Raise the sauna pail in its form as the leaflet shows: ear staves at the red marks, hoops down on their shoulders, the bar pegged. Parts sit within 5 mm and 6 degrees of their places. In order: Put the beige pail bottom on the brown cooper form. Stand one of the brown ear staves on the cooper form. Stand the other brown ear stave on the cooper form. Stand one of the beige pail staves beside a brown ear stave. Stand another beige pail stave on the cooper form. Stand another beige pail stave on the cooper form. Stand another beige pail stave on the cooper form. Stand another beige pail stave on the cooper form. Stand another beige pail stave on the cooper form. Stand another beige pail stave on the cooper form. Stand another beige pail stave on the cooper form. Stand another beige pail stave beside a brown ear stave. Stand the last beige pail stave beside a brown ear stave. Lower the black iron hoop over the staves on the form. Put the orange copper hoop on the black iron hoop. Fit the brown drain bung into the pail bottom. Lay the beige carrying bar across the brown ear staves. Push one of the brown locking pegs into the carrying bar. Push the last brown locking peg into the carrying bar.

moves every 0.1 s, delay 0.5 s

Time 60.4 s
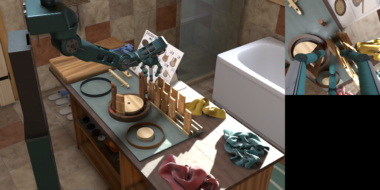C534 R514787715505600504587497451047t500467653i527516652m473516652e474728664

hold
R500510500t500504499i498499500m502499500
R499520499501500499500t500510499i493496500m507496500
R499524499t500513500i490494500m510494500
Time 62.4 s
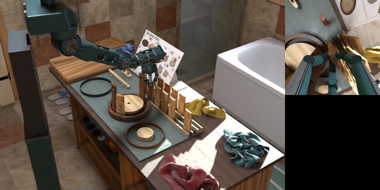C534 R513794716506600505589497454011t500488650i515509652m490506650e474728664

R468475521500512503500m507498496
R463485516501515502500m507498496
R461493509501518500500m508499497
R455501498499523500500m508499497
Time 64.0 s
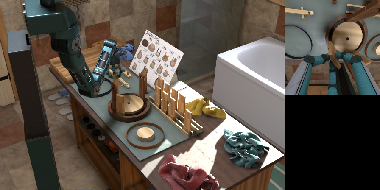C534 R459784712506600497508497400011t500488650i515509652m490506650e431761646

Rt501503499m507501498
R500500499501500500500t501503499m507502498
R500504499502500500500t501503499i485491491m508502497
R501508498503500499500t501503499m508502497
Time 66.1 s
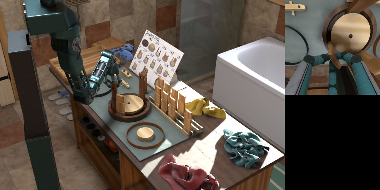C534 R458796710507600499504499400011t500488650i515508651m490506650e427764638

Rt500498500m499501500
R501500500t500497500i501500500m498501500
R501490500t500497500i501501500m497502500
R501479500t500493500i505503499m493504500
R503472500t500487501i510506500m488507501
R508470499500500501500t500486501m487507502
R521470499t500490501m490506502
R534472497501500502500t500495501
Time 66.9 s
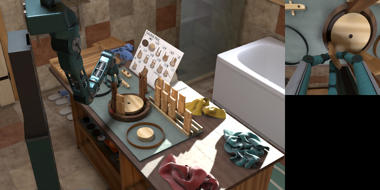C534 R458796710507600499504499400016t500485651i517510652m488507650e428763638

R547473496501500503500
R556474494500500504500i501501500
R561476493500500504500
R561481492500500504500
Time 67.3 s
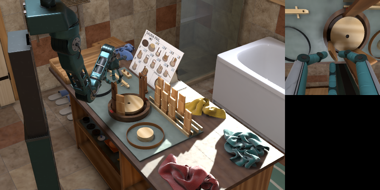C534 R461784709507600500504499400041t500471651i526515652m476514651e432761644

R559489491499499503500
R556497492499499503500
R551509493499500503500
R546520494498500503500
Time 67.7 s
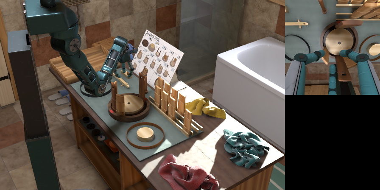C534 R481773708502600501504500400047t500468652i528516652m473516652e448754651

R541532495498500502500
R536538496498500501500
R526536497
R515527498
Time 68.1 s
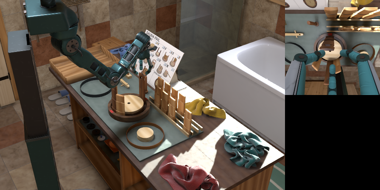C534 R506769705496600499505500400047t500468652i528516652m473516652e465744653

R507517499500500499500
R502509500
hold
R500502500
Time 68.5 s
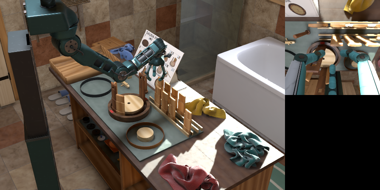C534 R522783703492600496505496400047t500468652i528516652m473516652e473737653

hold
R500500500
hold
R499501500t500502500i498499500m502499500
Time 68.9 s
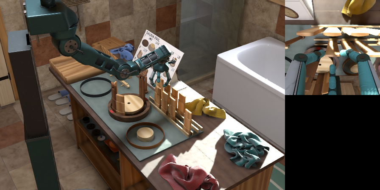C534 R525789702493600496505496400047t500468652i528516652m473516652e474736653

R499510500t500508500i493496500m507496500
R500519500t500512500i490494500m510494500
R500522500499501500500t500512500i490494500m510494500
R500519500t500510500i490494500m510494500
R500512500t500503499i496498499m504498499
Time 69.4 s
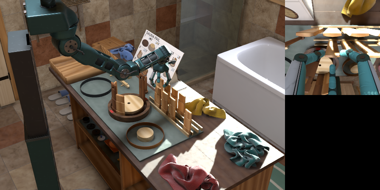C534 R525789703493600496505496400047t500468652i528516652m473516652e474736653

Rt500501500i499499500m501499500
R500500500i499499500m502499499
Rt500505498i494496497m507496497
Rt500509496i489493494m512493494
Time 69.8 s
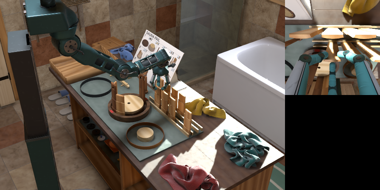C534 R525796702493600495504495400024t500481652i518510652m482510652e474736653

Rt500511495i487492493m515491492
hold
R500498500
R500489500
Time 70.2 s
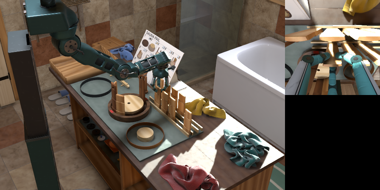C534 R525798702493600495504496400018t500483652i515509652m484509653e474736653

R499478501500499499500
R494468506497493496500
R488463512494487492500
R482460517489480487500
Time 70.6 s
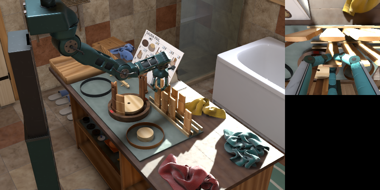C534 R525799703493600495504495400010t500489650i509505650m484509653e474736653

R478461519486475482500
R476465518485473480500
R475470515485473479500
R477475513486472479500
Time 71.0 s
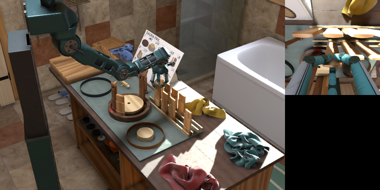C534 R524788704497600492510493401010t500490650i509505650m484509653e471737656

R478481512487472480500
R480487512488471480500
R481492512489470481500
R483496511489469482500
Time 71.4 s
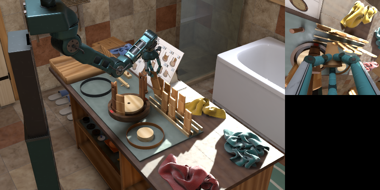C534 R516773711529593479539468413010t500490650i509505650m484509653e461739665

R484498510489469483500
R485501509488468485500
R486503508487467487500
R487505507487467488500
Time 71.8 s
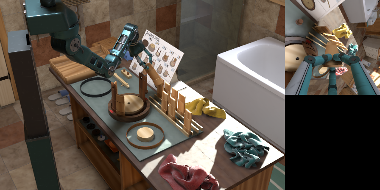C534 R507765716564576484556441442009t500490650i509505650m484509653e448745667

R487505506487467489500
R487506506486467490500
R487507505485467490500
R487507504484467491500
